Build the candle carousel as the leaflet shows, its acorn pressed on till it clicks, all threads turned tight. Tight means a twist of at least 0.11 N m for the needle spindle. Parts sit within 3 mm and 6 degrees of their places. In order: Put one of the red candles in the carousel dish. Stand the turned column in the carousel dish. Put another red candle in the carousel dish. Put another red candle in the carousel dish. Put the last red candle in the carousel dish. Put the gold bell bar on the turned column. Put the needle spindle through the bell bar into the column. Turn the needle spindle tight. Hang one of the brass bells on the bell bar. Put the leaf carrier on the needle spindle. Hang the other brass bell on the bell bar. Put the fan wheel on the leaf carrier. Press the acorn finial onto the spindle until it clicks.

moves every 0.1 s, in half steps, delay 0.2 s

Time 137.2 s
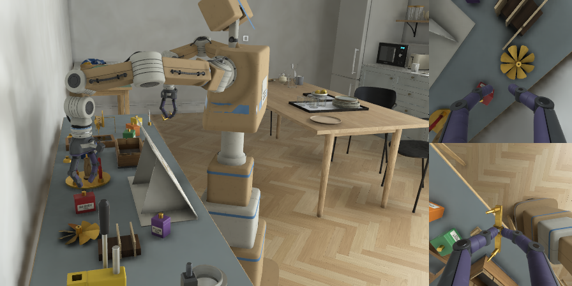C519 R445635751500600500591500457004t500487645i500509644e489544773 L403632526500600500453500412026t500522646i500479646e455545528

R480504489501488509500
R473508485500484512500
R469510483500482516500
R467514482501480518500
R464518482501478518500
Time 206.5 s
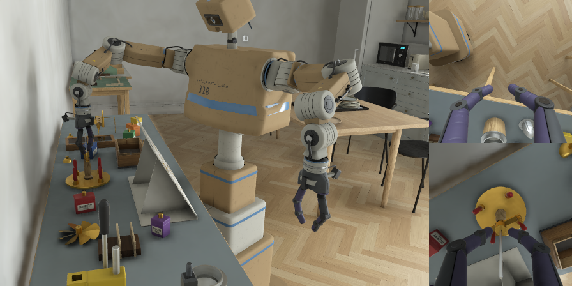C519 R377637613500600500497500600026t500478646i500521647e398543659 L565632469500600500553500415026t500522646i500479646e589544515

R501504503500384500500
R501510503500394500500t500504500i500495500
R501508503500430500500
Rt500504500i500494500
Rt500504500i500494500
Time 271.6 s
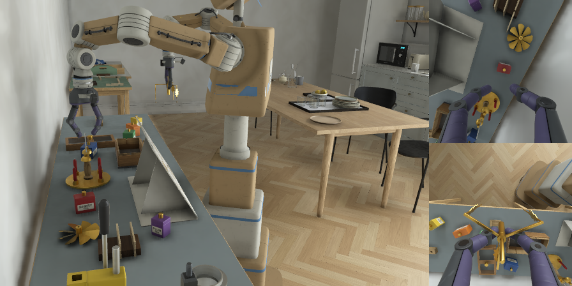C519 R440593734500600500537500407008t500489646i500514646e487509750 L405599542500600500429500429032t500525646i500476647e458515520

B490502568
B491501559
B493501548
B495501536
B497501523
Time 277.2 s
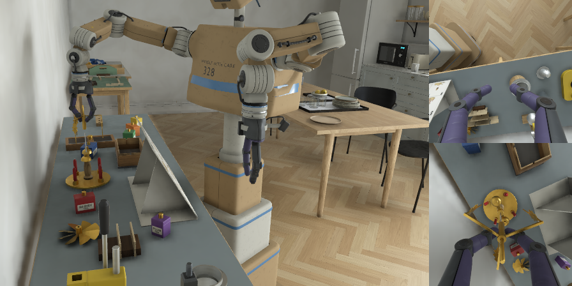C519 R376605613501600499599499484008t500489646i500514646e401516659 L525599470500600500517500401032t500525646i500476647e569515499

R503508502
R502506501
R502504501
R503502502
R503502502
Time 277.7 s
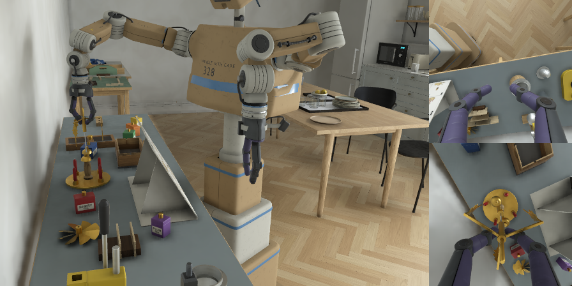C519 R376608613501600499599499484008t500489646i500514646e400518659 L525599470500600500517500401032t500525646i500476647e569515499

R503504502
R502504501
R502504501
R503502502
R503502502
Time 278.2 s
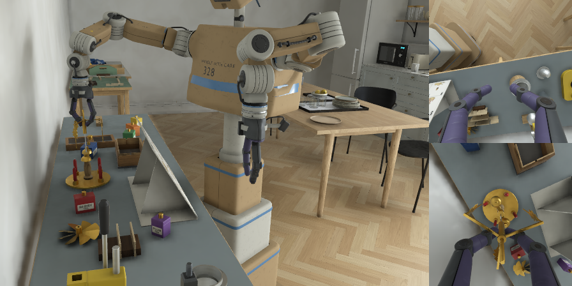C519 R376610613501600499599499484008t500489646i500514646e400519658 L525599470500600500517500401032t500525646i500476647e569515499

R503504502
hold
hold
hold
R501510503
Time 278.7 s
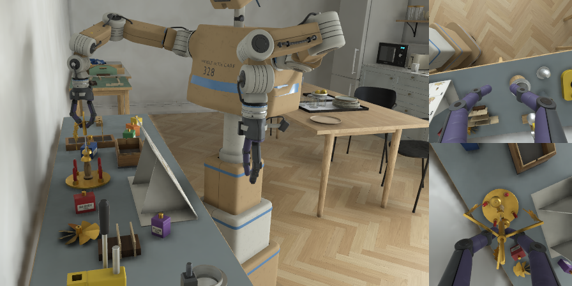C519 R376611613501600499599499484008t500489646i500514646e400519658 L525599470500600500517500401032t500525646i500476647e569515499

R501524503
R502534501
R502536501e495536493
R503534502
R503526502499500502500
R503512502
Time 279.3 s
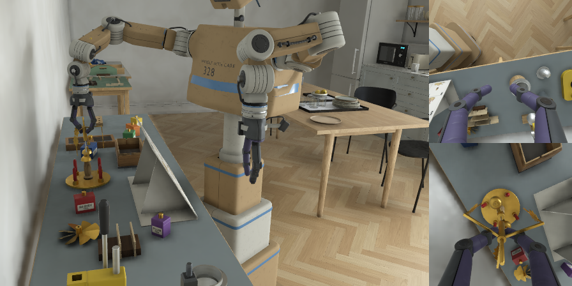C519 R376619614501600499599499484008t500489646i500514646e399526657 L525599470500600500517500401032t500525646i500476647e569515499

hold
hold
R502498501t500505498i500492497
Rt500502499i500497499
Rt500499500i500501500
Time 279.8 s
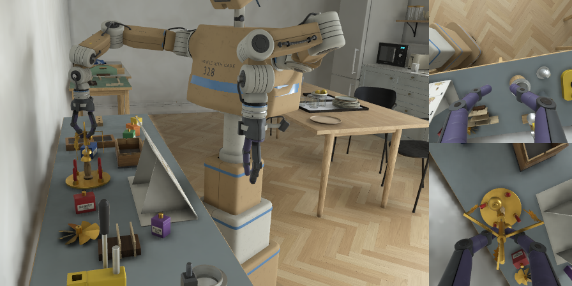C519 R376622613500600499599500484008t500489646i500514646e399527658 L525599470500600500517500401032t500525646i500476647e569515499

Rt500497500i500503500
Rt500495500i500505500
Rt500482500i500515500
Rt500485500i500512500
Rt500490500i500508500
Ri500502500
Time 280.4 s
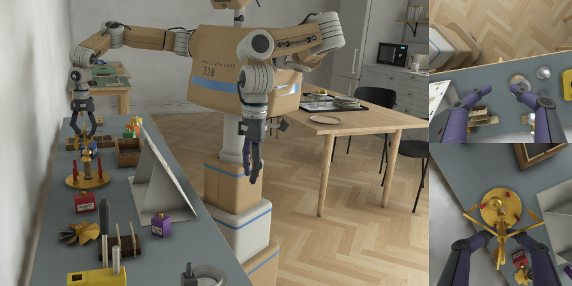C519 R376622613500600499599500484022t500482646i500520646e399527657 L525599470500600500517500401032t500525646i500476647e569515499

hold
R503494502
R503480502
R501464503
R501454503
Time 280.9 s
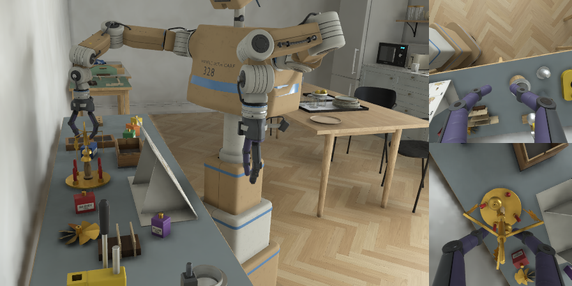C519 R376621613500600499599500484040t500472646i500528646e399527658 L525599470500600500517500401032t500525646i500476647e569515499

R503448499500498500500
R510446490500494500500
R516446480501486498500t500505500i500496500
R528460460503472499500
R536478447502460501500i500496500
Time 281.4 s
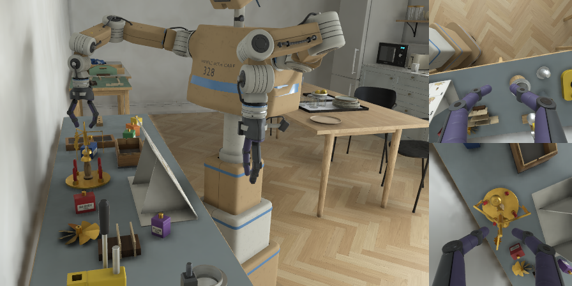C519 R377609612500600498599500487040t500472646i500528646e400521659 L525599470500600500517500401032t500525646i500476647e569515499

R533492452502464501500t500503499i500496499
R524498467500476500500t500501500i500498500
R513500485500488500500t500503499i500496499
Rt500499501i500501501
Ri500501501
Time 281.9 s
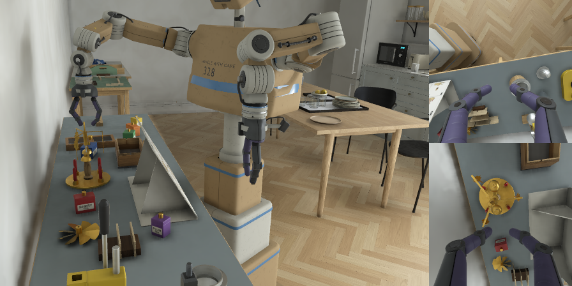C519 R384606601500600500599500514028t500478646i500522646e402518649 L525599470500600500517500401032t500525646i500476647e569515499

hold
hold
hold
B502502502
B507508507
B514516515
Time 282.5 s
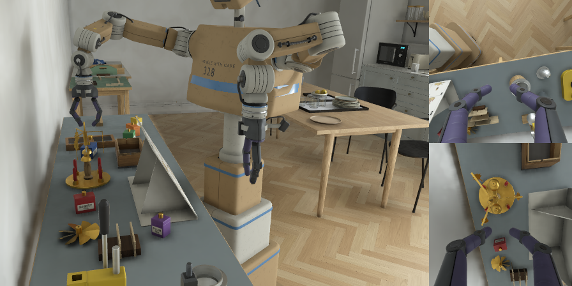C519 R384606601500600500599500514030t500476646i500523647e402518649 L525599470500600500517500401032t500525646i500476647e569515499

B521524522
R506496494 B528532529
B532538533
B536543537
B538545540
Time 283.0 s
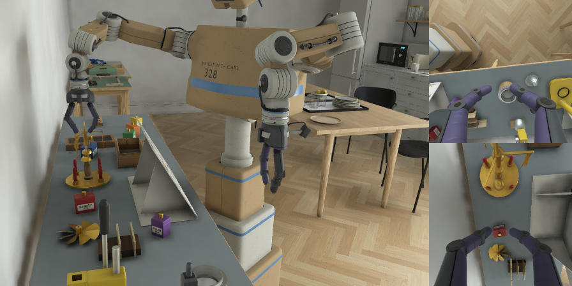C519 R388606571500600500597500523030t500476646i500523647e402518620 L540600452500600500525500403032t500525646i500476647e581515485

B539546541
B538545539
B534540535
B530535531
B524528525
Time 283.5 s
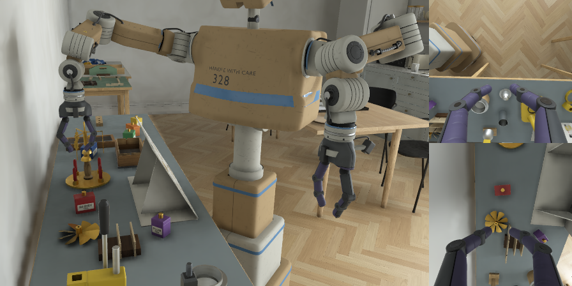C519 R401606522500600500593500536030t500476646i500523647e408518574 L568600426500600500539500408032t500525646i500476647e605515464

B518520518
B510511510
hold
hold
hold
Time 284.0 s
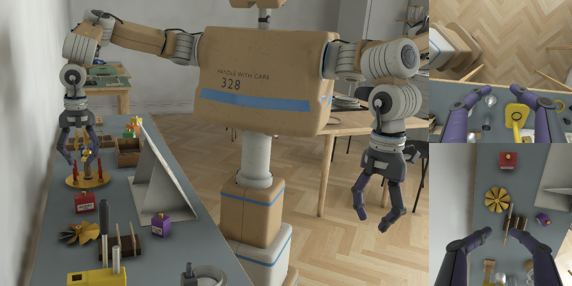C519 R408606504500600500591500541030t500476646i500523647e412518556 L580599417500600500544500410032t500525646i500476647e615515457

hold
hold
hold
hold
hold
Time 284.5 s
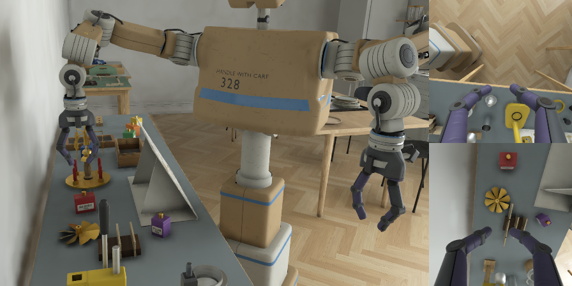C519 R408606504500600500591500541030t500476646i500523647e412518555 L580600417500600500544500410032t500525646i500476647e615515457

hold
hold
R496514507500494500500
R490534513500488500500
R484560515500478500500
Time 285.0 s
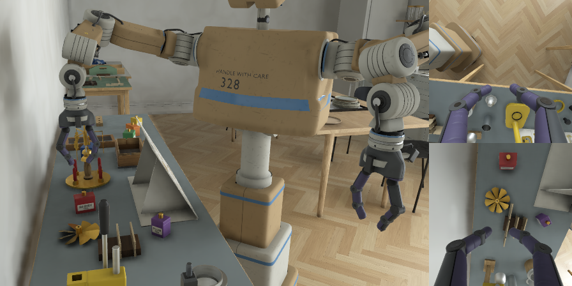C519 R408606504500600500591500541030t500476646i500523647e412518555 L580599417500600500544500410032t500525646i500476647e615515457

R484582518500468500500
R486596517499458501500
R484604515499454501500e499566487
R486604514497452500500e503576492
R487606515497452500500e506578486
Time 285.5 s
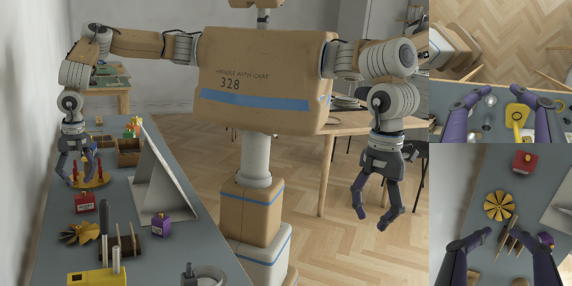C519 R404626508500600501577500564030t500476646i500523647e411527555 L580599417500600500544500410032t500525646i500476647e615515457

R490592513499460501500e514566483
R493578510499470501500e517560483
R497556506499480501500e516550488
R498538504499486501500
R500516503
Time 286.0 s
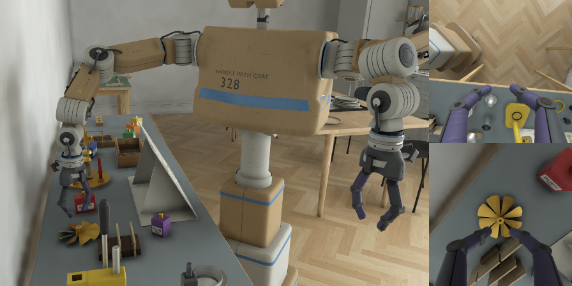C519 R401652510501600501549499587030t500476646i500523647e413547551 L580599417500600500544500410032t500525646i500476647e615515457

hold
hold
hold
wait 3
R503508503
R503522503
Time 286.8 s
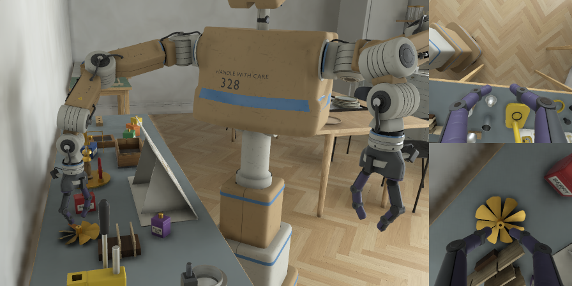C519 R401654510500600500546500589030t500476646i500523647e414549551 L580599417500600500544500410032t500525646i500476647e615515457

R501530501
R501532501
R501530501
R503524503499500501500
R503510503
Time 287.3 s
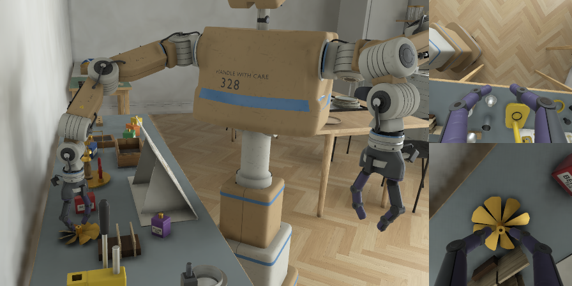C519 R401662510500600500546499589030t500476646i500523647e417555549 L580599417500600500544500410032t500525646i500476647e615515457

hold
Rt500505500i500495500
hold
Rt500506500i500495500
Rt500505500i500495500
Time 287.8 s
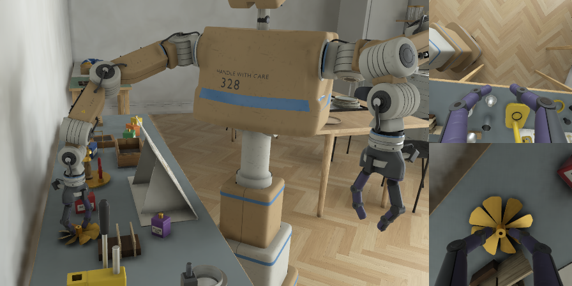C519 R401664510500600500546500589025t500479646i500521647e418556548 L580599417500600500544500410032t500525646i500476647e615515457

Rt500505500i500495500
Rt500505500i500495500
Rt500501500i500499500
Rt500507497i500489496
Rt500514493i500479490
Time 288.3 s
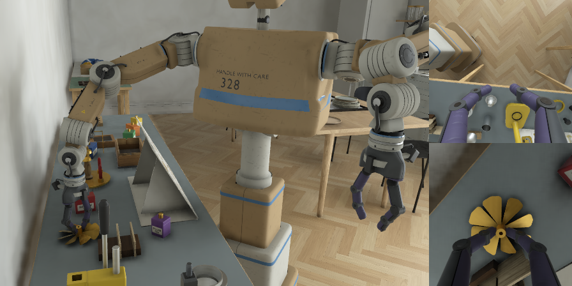C519 R401664510500600500546500589014t500485647i500516647e418556549 L580599417500600500544500410032t500525646i500476647e615515457

Rt500519490i500472485
Rt500518491
Ri500472486
Rt500518492
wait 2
R500480503
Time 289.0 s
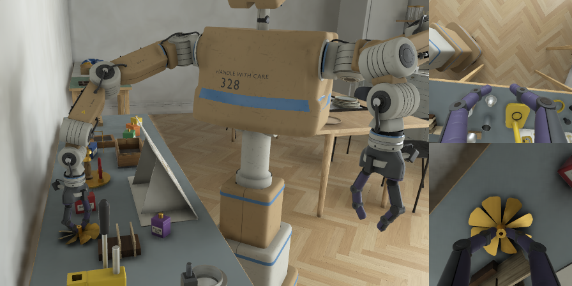C519 R401664510500600500546500589010t500487645i500514646e418556548 L580599417500600500544500410032t500525646i500476647e615515457

R500458503
R503430503500494500500
R506412503500486500500
R506398503500480500500
R507392502501476499500
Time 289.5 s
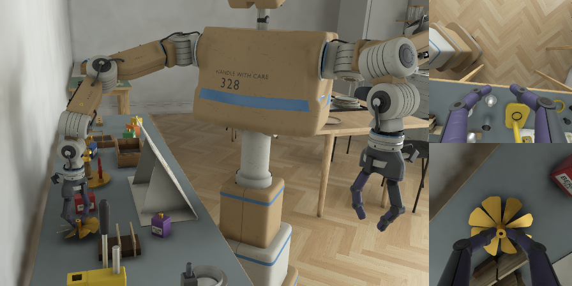C519 R401654510499600500544501590010t500487645i500514646e413547552 L580599417500600500544500410032t500525646i500476647e615515457

R511388500501472499500
R514392500501470499500
R520390500501468499500
R527392499501468499500
R535394496501468499500e511434497
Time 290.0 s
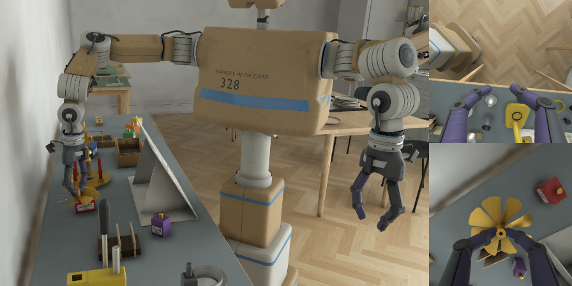C519 R403629509499600499524501597010t500487645i500514646e409532557 L580599417500600500544500410032t500525646i500476647e615515457

R545400492501468499500
R560414490503470500500
R574434487503474500500
R578460486501478499500
R577482487501482499500
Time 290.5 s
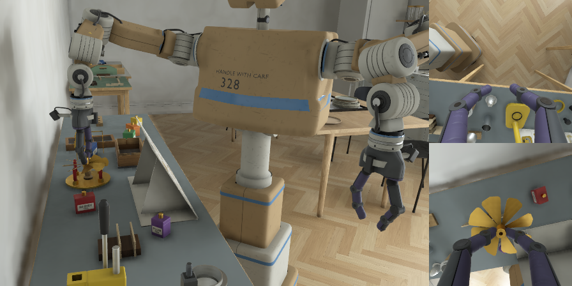C519 R414603507499600499494501600010t500487645i500514646e412514558 L580599417500600500544500410032t500525646i500476647e614515457

R558494491501488499500e520486472
R538498497500492497500e519482479
R520498500
R507498502
R500498503500500500500
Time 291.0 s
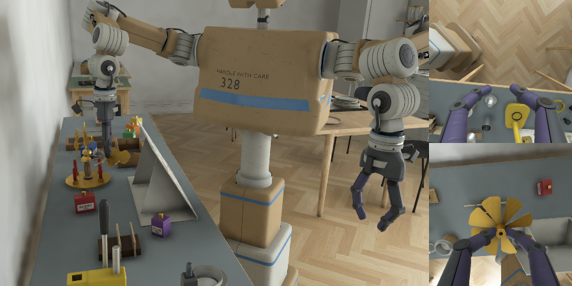C519 R429599505500600500482500598010t500487645i500514646e415510554 L580599417500600500544500410032t500525646i500476647e614515457

R500498503
B499499499
B493494495
B483484488
B472475480
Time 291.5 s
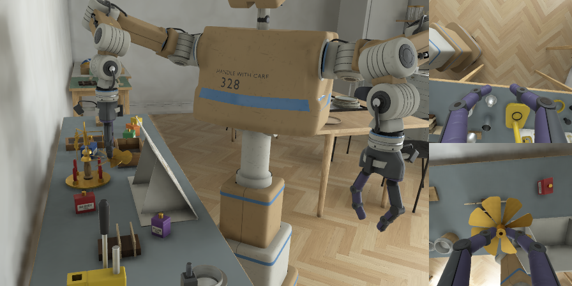C519 R429600506500600500482500598010t500487645i500514646e415510555 L579600418500600500543500410032t500525646i500476647e614515458

B467471476
B467472476
B474477481
B486487490
B493492494
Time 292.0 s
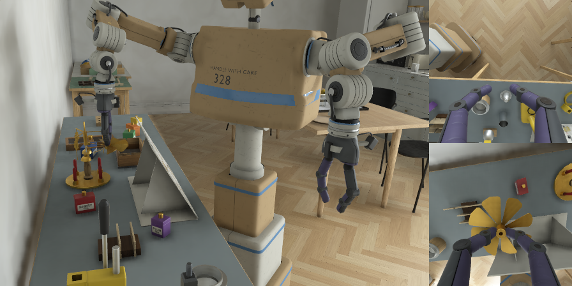C519 R420599533500600499488501599010t500487645i500514646e411510580 L564598435500600499537499407032t500525646i500476647e604515470

B490488492
B482479486
B475470480
B469463475
B464457471
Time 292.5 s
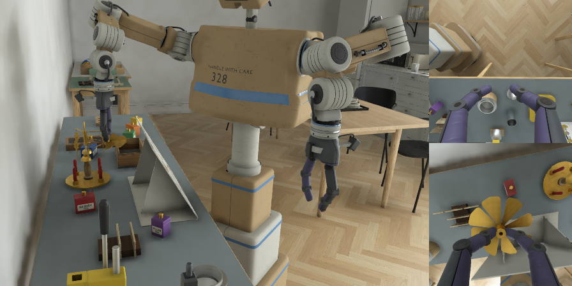C519 R415600549500600500493500600010t500487645i500514646e407510601 L554600444500600500532500405032t500525646i500476647e593515480

B462456469
B463456469
B465458471
B469463474
B474470479
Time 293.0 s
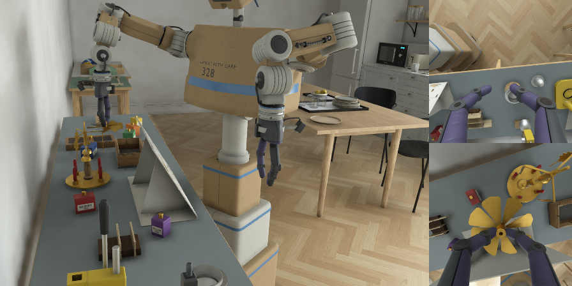C519 R403600591500600500504500600010t500487645i500514646e401510642 L530599472500600500522500402032t500525646i500476647e573515503

B481478485
B490488492
hold
hold
hold
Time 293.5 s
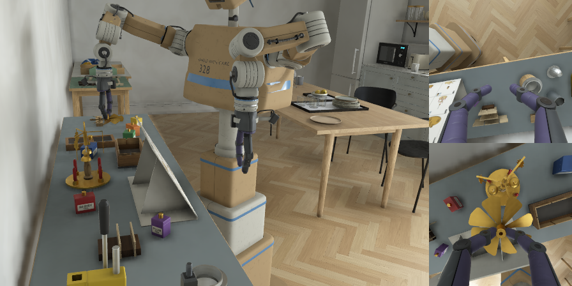C519 R400600610500600500509500600010t500487645i500514646e401510660 L521599485500600500517500402032t500525646i500476647e565515513

hold
hold
hold
hold
hold
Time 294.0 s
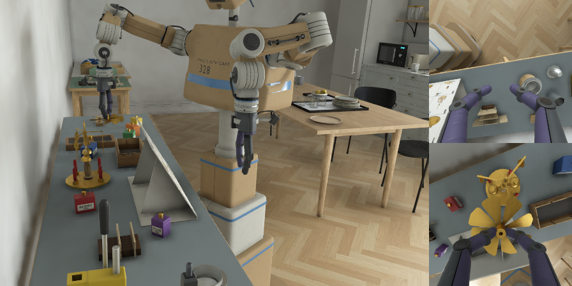C519 R400600609500600500509500600010t500487645i500514646e400510660 L521599485500600500517500402032t500525646i500476647e565515513

hold
hold
R498488508
R493478512499498502500
R488476516499496502500
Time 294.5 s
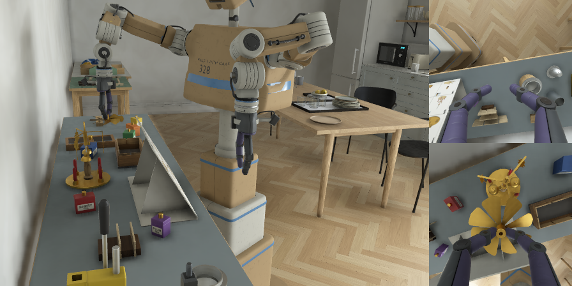C519 R400599609500600500509500600010t500487645i500514646e400510660 L521599484500600500517500402032t500525646i500476647e565515513

R485482517501494503500
R490494513
R496506507
R501508503
hold
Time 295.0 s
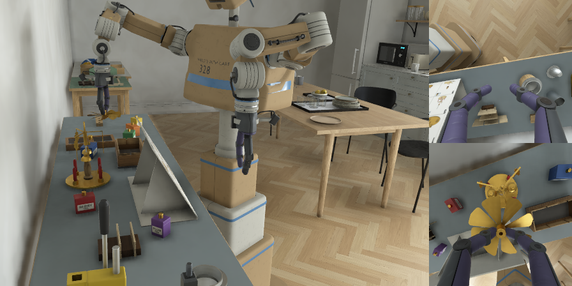C519 R397597612498600500505500600010t500487645i500514646e400509663 L521599484500600500517500402032t500525646i500476647e565515513

hold
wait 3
R500498504
hold
hold
hold
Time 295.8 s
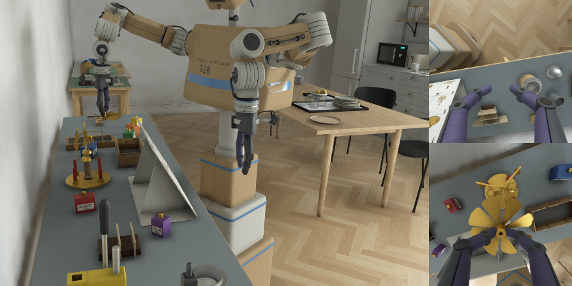C519 R397597612498600500505500600010t500487645i500514646e400509663 L521599484500600500517500402032t500525646i500476647e565515513

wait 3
R463498504
R425502505
R415504506
R428504504497498501500
R449504505
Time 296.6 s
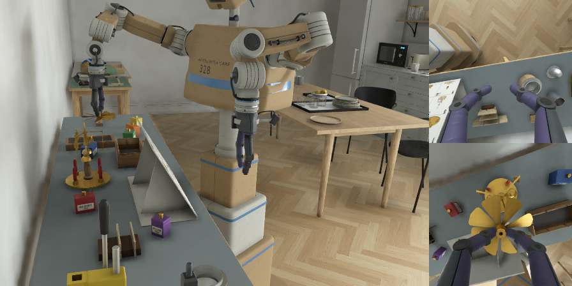C519 R389598612499600500505500600010t500487645i500514646e400510663 L522599484500600500517500402032t500525646i500476647e565515513

R467502504499500502500
R486502504
hold
R502500504
hold
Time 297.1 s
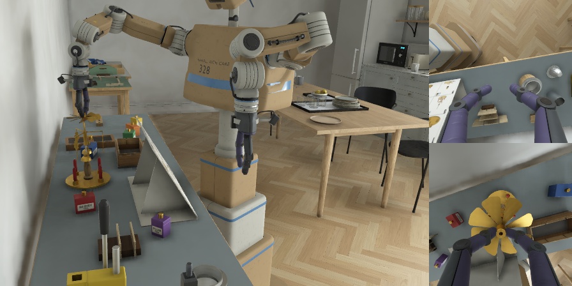C519 R377600613499600499505501600010t500487645i500514646e399512661 L521599484500600500517500402032t500525646i500476647e565515513

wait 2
R502498501
hold
R503502502
R503504502
R502506504
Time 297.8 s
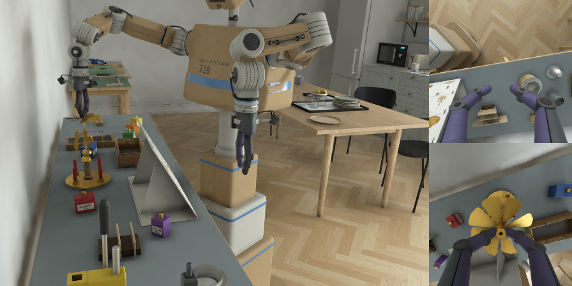C519 R377600613499600499505501600010t500487645i500514646e399512661 L521599484500600500517500402032t500525646i500476647e565515513

R501506503
R502506504
R503504502
R503502502
hold
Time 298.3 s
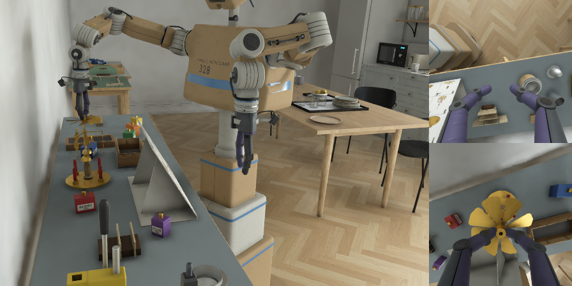C519 R377602613498600499505501600010t500487645i500514646e399514661 L521599484500600500517500402032t500525646i500476647e565515513

hold
R501498503
hold
hold
hold
hold
